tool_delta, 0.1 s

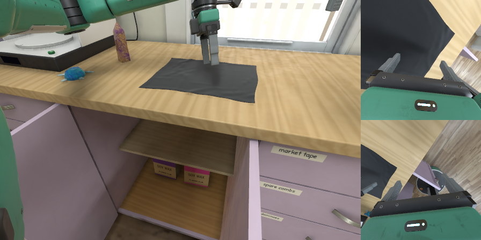R 258 28 269, 0 100 0, 47 0 -89, 110. L 85 187 535, 14 94 -30, 5 -31 -95, 110. Camera 1133, -1 61 80, 100 2 0

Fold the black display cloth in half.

R500500500500500500500 L531498506502499511500
